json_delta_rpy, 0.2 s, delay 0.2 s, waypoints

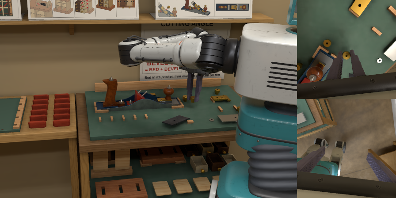R 269 -200 302, 0 0 -100, 0 -100 0, 128. L 386 323 64, 0 0 -100, -31 -95 0, 22. Base. Camera -977 162 682, 88 23 -42, 27 -96 4

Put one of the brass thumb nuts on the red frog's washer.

{"right": {"position": {"x": -0.4, "y": -0.8, "z": -0.6}}, "left": {"position": {"x": -13.8, "y": 30.1, "z": 36.9}, "rotation": {"roll": 0.1, "pitch": 0.3, "yaw": 0.0}, "grip": 0.00}, "base": {"forward": -0.2, "left": -0.1, "turn_left": 0.0}}
